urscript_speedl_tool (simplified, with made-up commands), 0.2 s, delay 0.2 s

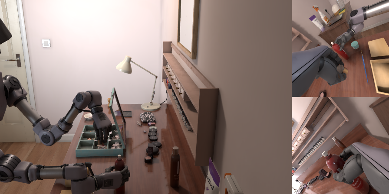R -122 744 1161, 21 17 96, 98 0 -21, 39, tips 15 20 124, 23 74 125, 5 75 125, -13 75 121, -33 69 109. L -229 677 1315, 0 100 0, -56 0 83, 21, tips 15 -28 124, 22 -63 125, 5 -63 125, -12 -43 56, -28 -40 51. Base. Camera 882, 0 32 95, 100 0 0

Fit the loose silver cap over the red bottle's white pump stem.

right: speedl(in_tool([0.000, 0.000, 0.000, 0.00, 0.00, 0.00]), a=5)
right: rq_move(191)
right: set_thumb([0.000, 0.000, 0.000])
right: set_index([0.000, 0.000, 0.000])
right: set_middle([0.000, 0.000, 0.000])
right: set_ring([0.000, 0.000, 0.000])
right: set_little([0.000, 0.000, 0.000])
left: speedl(in_tool([-0.022, -0.211, -0.070, 0.01, -0.02, 0.33]), a=5)
left: rq_move(240)
left: set_thumb([0.000, 0.000, 0.000])
left: set_index([0.000, 0.000, 0.000])
left: set_middle([0.000, 0.000, 0.000])
left: set_ring([0.000, 0.000, 0.000])
left: set_little([0.000, 0.000, 0.000])
set_base([0.000, 0.000, 0.00])
